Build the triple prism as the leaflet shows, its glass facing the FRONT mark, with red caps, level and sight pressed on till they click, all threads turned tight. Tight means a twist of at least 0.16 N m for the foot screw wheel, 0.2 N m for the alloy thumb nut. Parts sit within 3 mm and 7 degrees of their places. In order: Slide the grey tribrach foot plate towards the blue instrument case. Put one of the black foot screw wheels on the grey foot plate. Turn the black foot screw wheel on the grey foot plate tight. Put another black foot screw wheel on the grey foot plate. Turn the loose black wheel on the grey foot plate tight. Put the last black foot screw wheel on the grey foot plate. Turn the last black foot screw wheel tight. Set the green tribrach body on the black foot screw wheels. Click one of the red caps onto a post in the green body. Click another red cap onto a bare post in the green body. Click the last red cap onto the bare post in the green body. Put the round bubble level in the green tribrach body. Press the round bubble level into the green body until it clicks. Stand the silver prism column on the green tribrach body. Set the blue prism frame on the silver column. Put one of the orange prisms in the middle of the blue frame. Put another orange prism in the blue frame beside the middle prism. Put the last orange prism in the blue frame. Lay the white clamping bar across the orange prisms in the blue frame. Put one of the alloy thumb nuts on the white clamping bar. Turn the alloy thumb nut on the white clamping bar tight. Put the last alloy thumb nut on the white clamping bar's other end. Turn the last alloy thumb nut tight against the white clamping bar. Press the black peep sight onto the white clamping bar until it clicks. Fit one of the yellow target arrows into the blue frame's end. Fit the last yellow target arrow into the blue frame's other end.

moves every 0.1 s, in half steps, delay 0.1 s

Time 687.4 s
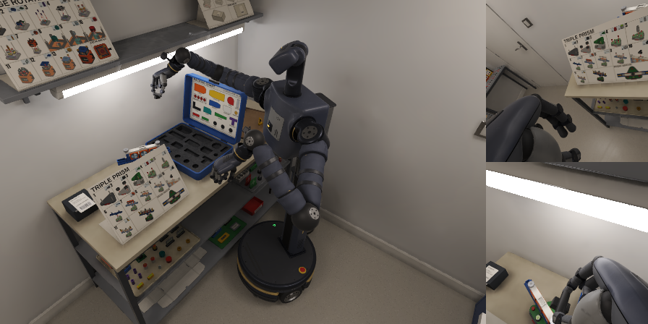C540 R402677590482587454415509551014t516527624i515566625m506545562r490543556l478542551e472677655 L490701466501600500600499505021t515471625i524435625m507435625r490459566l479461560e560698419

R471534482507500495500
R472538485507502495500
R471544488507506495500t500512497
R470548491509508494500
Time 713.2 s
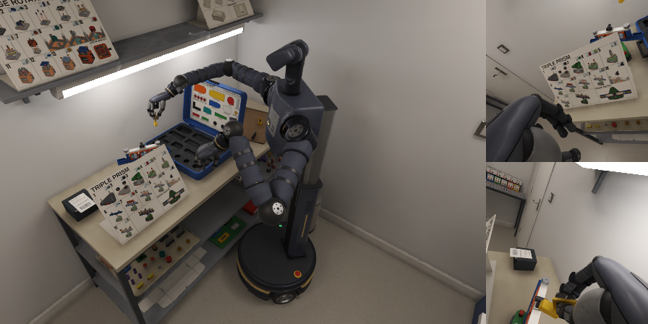C540 R396712594486594468405478476000t515539624i524553625m506554625r490543556l478542551e487673667 L473701486501600500599499484021t515471625i524435625m507435625r490459566l479461560e532698425

R505532497501520456500e466486465
R509530496502522457500e471492469
R512528497505522461500e474492469
R512528497505522465500
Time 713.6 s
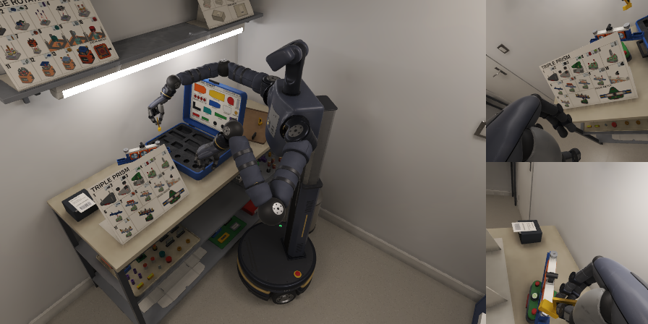C540 R399719593512594469401510491000t515539624i524553625m506554625r490543556l478542551e480671661 L473701486501600500599499484021t515471625i524435625m507435625r490459566l479461560e532698425

R511526498509524470500
R510524500511524473500
R510522500511524478500
R510520500509524482500
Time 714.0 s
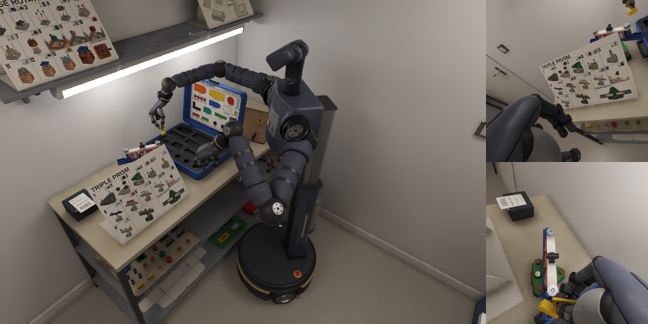C540 R401725593526592472405530510000t515539624i524553625m506554625r490543556l478542551e476670655 L473701486501600500599499484021t515471625i524435625m507435625r490459566l479461560e532698425

R510520500510524483500
R508520502513522487500
R508522502515526487500
R508524502518530488500
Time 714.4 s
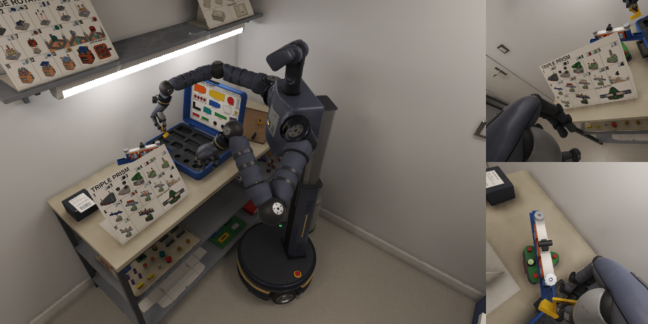C540 R403728593530592474411537527000t515539624i524553625m506554625r490543556l478542551e474670651 L473701486501600500599499484021t515471625i524435625m507435625r490459566l479461560e532698425

R508524502520532491500
R508522502523534494500
R507522500525534497500e479492459
R506520498526532502500e482488459
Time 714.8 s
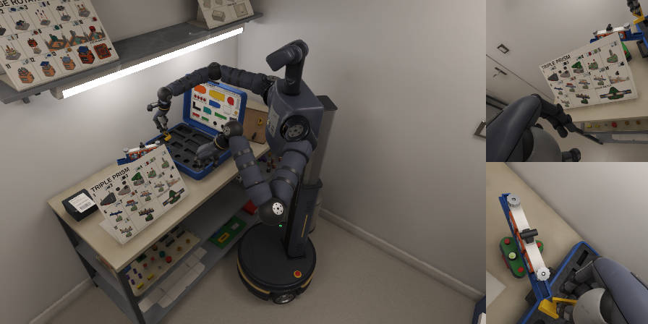C540 R405734594530594482425535556000t515539624i524553625m506554625r490543556l478542551e469669643 L473701486501600500599499484021t515471625i524435625m507435625r490459566l479461560e532698425

R503520498525532505500
R502522496524530510500
R499522496523528513500
R499524496521526517500
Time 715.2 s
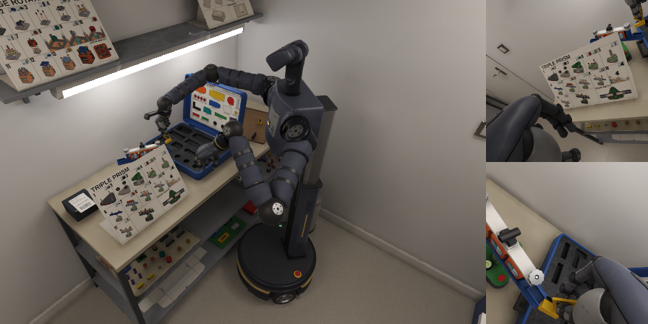C540 R405739594521598493439518577000t515539624i524553625m506554625r490543556l478542551e466669634 L473701486501600500599499484021t515471625i524435625m507435625r490459566l479461560e532698425

R497528495519526521500
R495530493517526525500
R493532493515524526500
R494532495511518524500
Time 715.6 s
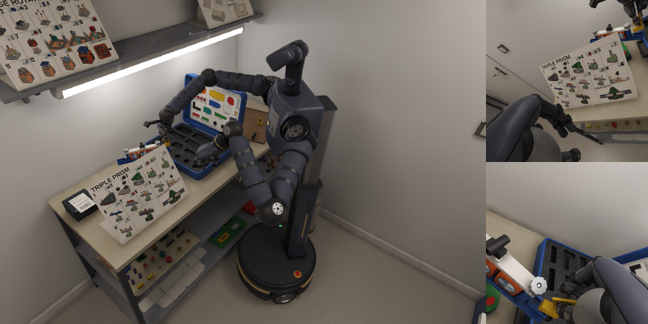C540 R404744593506600502451501587000t515539624i524553625m506554625r490543556l478542551e464671629 L473701486501600500599499484021t515471625i524435625m507435625r490459566l479461560e532698425

R498520497505510514500
hold
hold
hold
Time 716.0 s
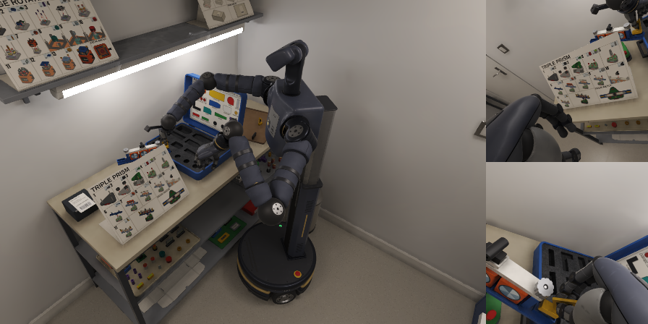C540 R403748593497600506457494590000t515539624i524553625m506554625r490543556l478542551e463674625 L473701486501600500599499484021t515471625i524435625m507435625r490459566l479461560e532698425

hold
R499498498
hold
hold
hold
